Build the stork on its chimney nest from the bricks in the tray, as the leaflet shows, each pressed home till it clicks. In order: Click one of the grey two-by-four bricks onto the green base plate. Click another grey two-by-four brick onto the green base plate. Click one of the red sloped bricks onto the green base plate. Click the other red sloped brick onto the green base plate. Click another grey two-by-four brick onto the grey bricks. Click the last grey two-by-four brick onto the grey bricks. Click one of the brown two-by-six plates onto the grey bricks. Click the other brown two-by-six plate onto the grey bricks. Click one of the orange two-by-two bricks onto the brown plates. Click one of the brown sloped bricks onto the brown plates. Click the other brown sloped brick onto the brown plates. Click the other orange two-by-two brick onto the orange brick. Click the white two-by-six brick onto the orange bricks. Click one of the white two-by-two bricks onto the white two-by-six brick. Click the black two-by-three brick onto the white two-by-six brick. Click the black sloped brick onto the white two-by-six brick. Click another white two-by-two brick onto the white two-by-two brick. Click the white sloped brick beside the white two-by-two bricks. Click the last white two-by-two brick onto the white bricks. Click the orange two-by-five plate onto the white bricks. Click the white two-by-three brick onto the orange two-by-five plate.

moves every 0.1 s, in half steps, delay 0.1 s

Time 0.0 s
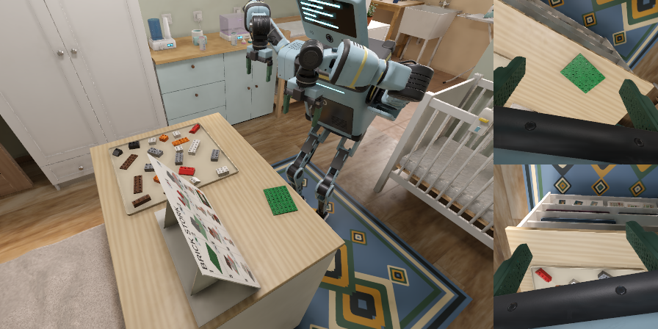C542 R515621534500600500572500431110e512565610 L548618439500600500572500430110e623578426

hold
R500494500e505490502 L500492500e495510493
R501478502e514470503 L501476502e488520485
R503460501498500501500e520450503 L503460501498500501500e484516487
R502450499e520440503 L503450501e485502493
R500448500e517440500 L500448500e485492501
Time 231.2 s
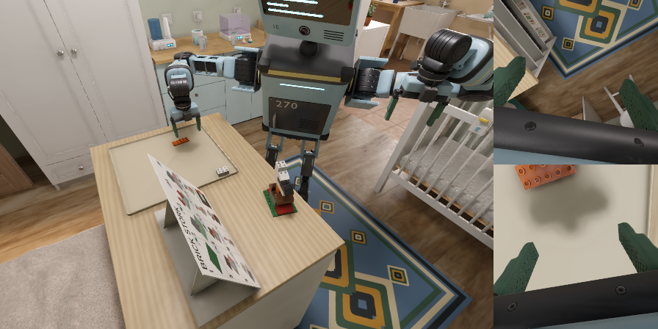C542 R435665482500600500585500553094e427614557 L625603413500600500597500474110e688584439

R438540562501494502500e540512556
R455542545501494502500e530514534
R474538527
R487520511
hold
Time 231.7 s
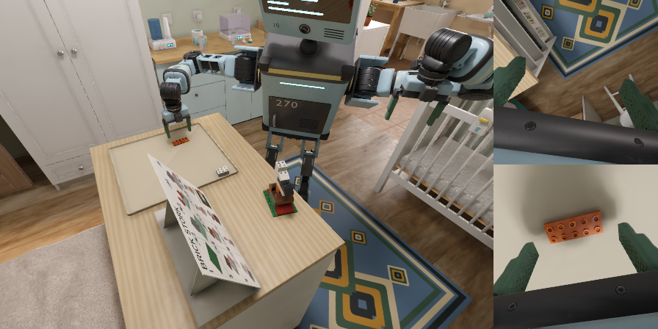C542 R422675494500600500582500557094e436617570 L625603413500600500597500474110e689583440

R501498497500500500500
hold
R501504497500498500500
R501518491
R500530489500496500500
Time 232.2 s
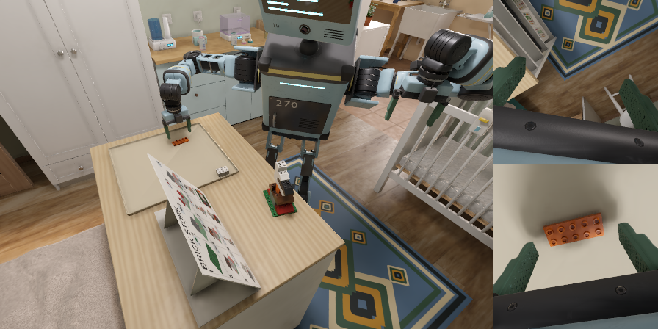C542 R423676494500600500582500557094e436617570 L625603413500600500597500474110e689583440

R499538492
R499536498
R500528500e498506494
R500516500
R500508500
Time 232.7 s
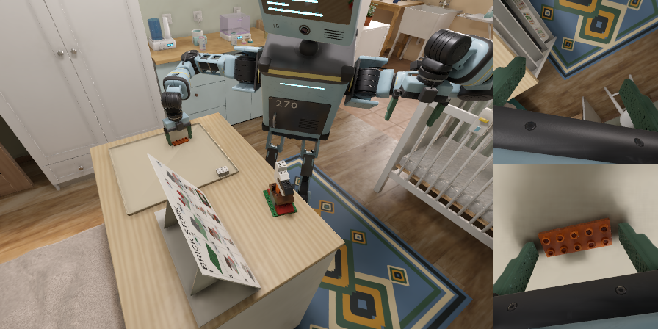C542 R423685492500600500581500559094e434616568 L625604413500600500597500474110e689584440

hold
hold
R500500500500500500460
R500500500500500500460
R500500500500500500460
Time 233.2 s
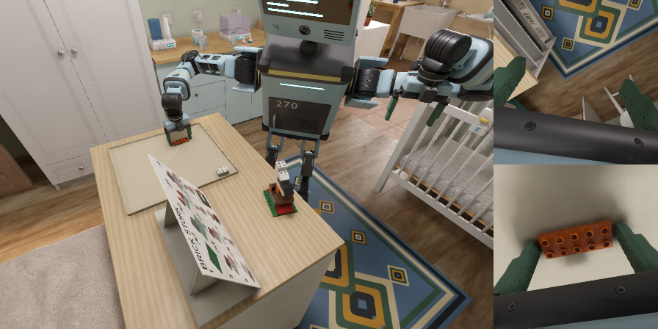C542 R423685492500600500581500559083e434616568 L625603413500600500597500474110e688584439

R500500500500500500490
R500498500500500500490
R502476499500500500490
R504446499
R516428485500492500500e495498493
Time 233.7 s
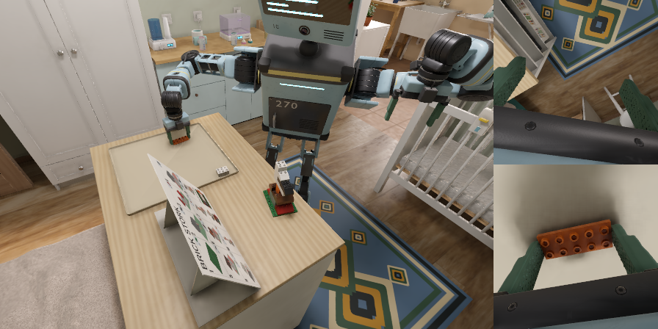C542 R423681492500600500581500559079e434616568 L625603413500600500597500474110e688584439

R535424468502480499500e480496475
R553434448502474499500e466490455
R565448435500474500500e457484437
R570454431500474500500e454478423
R574456430501474497500
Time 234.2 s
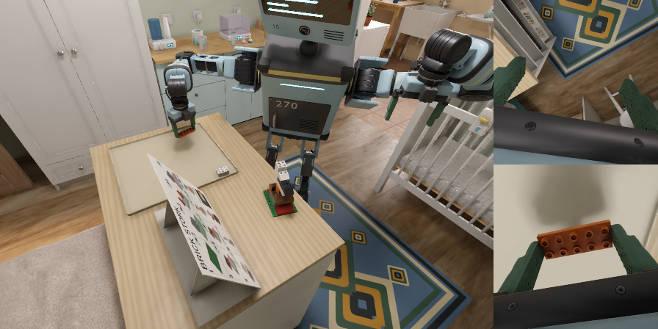C542 R435664480499600500568500573079e428614560 L625604413500600500597500474110e688584439

R572454430499474498500
R572456430500474500500
R575458431500474500500
R577458431499474498500
R577462433499474498500
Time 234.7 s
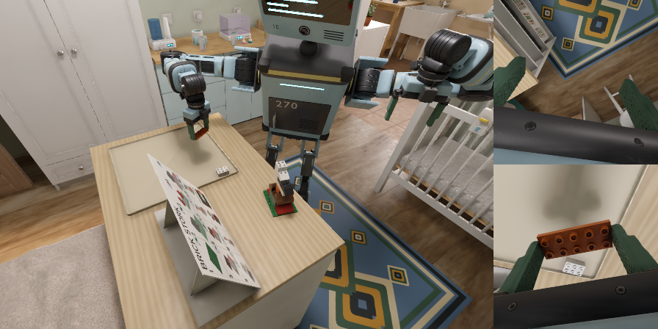C542 R456652462499600501548500587079e418604532 L625603413500600500597500474110e688584439

R579464432497474499500e501448384 Le500500500
R582466433497474499500e514448384
R582466435500474500500e523450385
R585472436500474500500e531458388
R586474438499474498500e543460392
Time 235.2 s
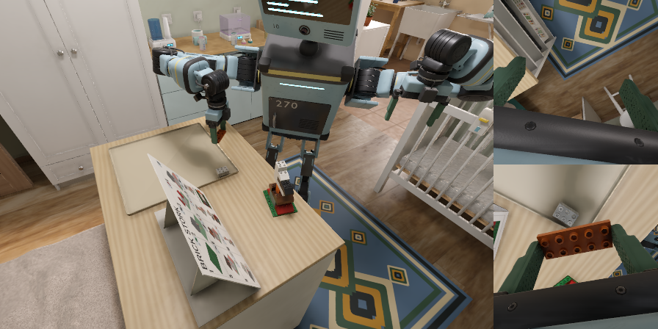C542 R478643445499600501526500597079e420591500 L625603413500600500597500474110e688584439

R588476439499474498500e551466396
R589478441497476499500e559468401
R592484442498474501500
R592486442500474500500
R592488444499474498500
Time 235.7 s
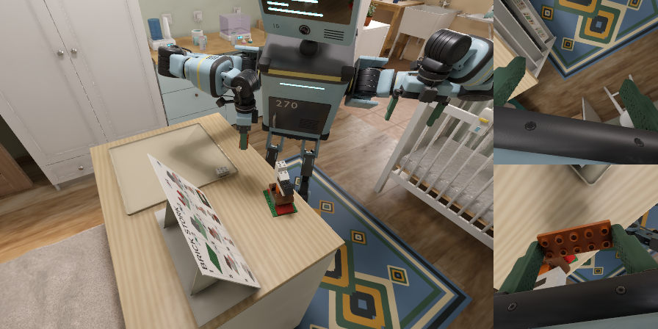C542 R503637429498600500501500600079e435582472 L625603413500600500597500474110e688584439

R592488444497474499500e577486426
R590488445497474499500e584484432
R589488447500476500500
R573498456500482500500
R552514468499488498500
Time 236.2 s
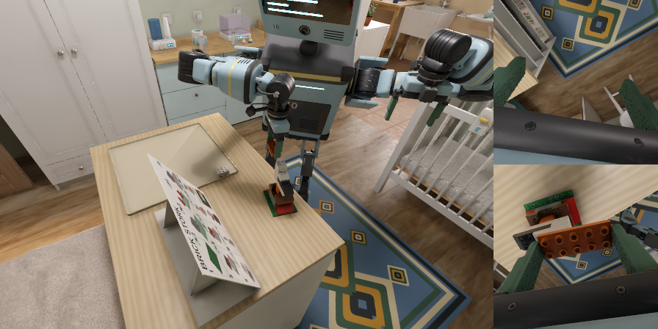C542 R528634415498600500478499598079e457578452 L625603413500600500597500474110e688584439

R526518484497494499500
R507512495
R500508500
hold
hold
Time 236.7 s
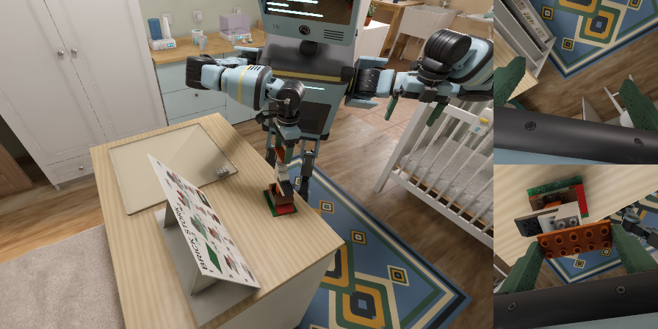C542 R533637412499600499474501597079e464581448 L625603413500600500597500474110e688584439

hold
hold
R497512499
R499524496500498500500
R499526496
R499520498e501506497
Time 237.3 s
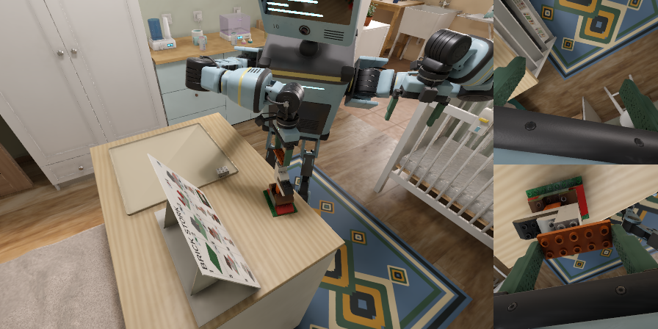C542 R532640412499600499474500597079e464582447 L625603413500600500597500474110e688584439

R500516500
R501512502
R500510500
R500508500
R499510498
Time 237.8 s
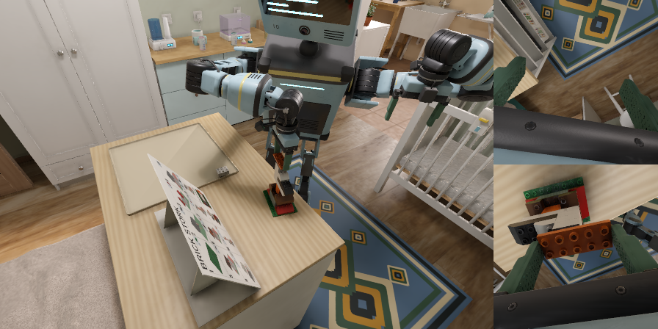C542 R532644412499600499474500596079e464584447 L625603413500600500597500474110e688584439

R500514496
R500518496
R500518494
R500516494
R500516496
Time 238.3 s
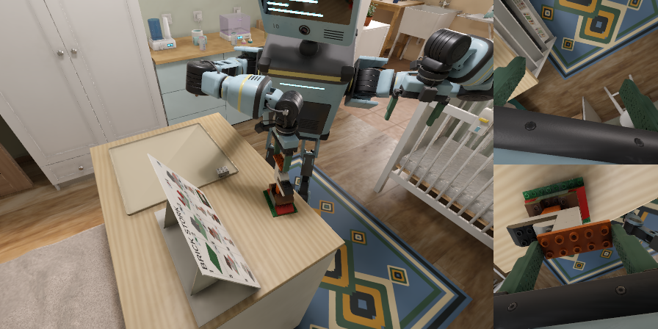C542 R533645411499600499473500596079e464585446 L625603413500600500597500474110e688584439

R501510497
R499504498
hold
hold
hold
R500500500
